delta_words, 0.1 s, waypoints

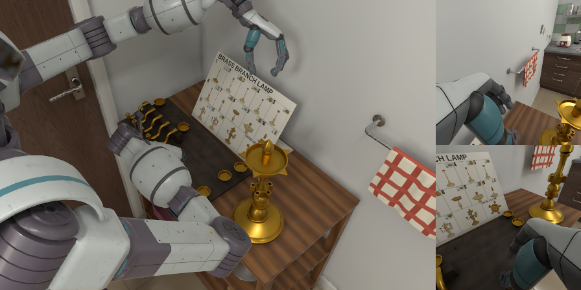R -159 1030 874, 2 87 50, 95 13 -27, 15, tips 22 33 153, 23 82 155, 9 54 93. L 139 672 923, -3 90 -44, -100 0 6, 42, tips 22 -27 153, 34 -90 155, 9 -89 154. Base. Camera 1117, 0 74 67, 100 0 0

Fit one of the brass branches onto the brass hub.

R left 20 away 50 tipaway 1 cw 6 tipleft 1 close 4t500502499i500497499m500500500 L up 1 tipaway 0 open 1t500500500i500500500m500499500 B501499500
